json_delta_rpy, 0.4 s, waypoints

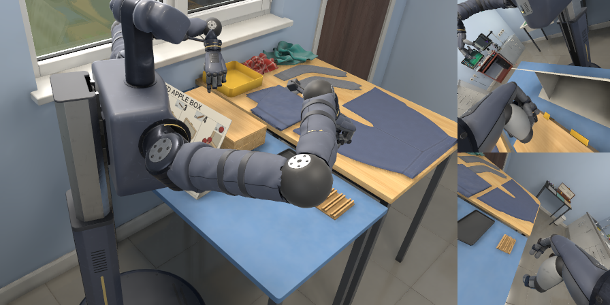R 508 -195 369, 0 0 -100, 97 24 0, 44, tips 15 18 125, 24 76 125, 6 76 125, -10 40 66, -21 39 60. L 382 371 256, 0 -1 -100, 21 98 0, 0, tips 21 -44 80, 17 -47 124, 6 -43 74, -10 -41 66, -22 -39 60. Base. Camera -154 -977 1061, 34 72 -60, 92 -38 7

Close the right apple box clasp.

{"right": {"position": {"x": -0.3, "y": -0.1, "z": 0.2}, "thumb": {"thumb_x": 0.1, "thumb_y": -0.4, "thumb_z": 0.2}, "index": {"index_x": 0.0, "index_y": 0.5, "index_z": -0.8}, "middle": {"middle_x": -0.1, "middle_y": 0.0, "middle_z": -0.1}, "ring": {"ring_x": 0.0, "ring_y": 0.0, "ring_z": 0.1}, "little": {"little_x": 0.0, "little_y": 0.4, "little_z": -0.7}}, "left": {"position": {"x": -7.7, "y": 11.7, "z": 69.6}, "rotation": {"roll": 0.2, "pitch": 0.1, "yaw": 9.3}, "thumb": {"thumb_x": 0.0, "thumb_y": -0.1, "thumb_z": 0.1}, "index": {"index_x": -0.3, "index_y": -0.7, "index_z": 0.5}, "middle": {"middle_x": 0.0, "middle_y": 0.0, "middle_z": -0.1}, "ring": {"ring_x": 0.0, "ring_y": 0.0, "ring_z": -0.2}, "little": {"little_x": 0.1, "little_y": 0.0, "little_z": 0.0}}}
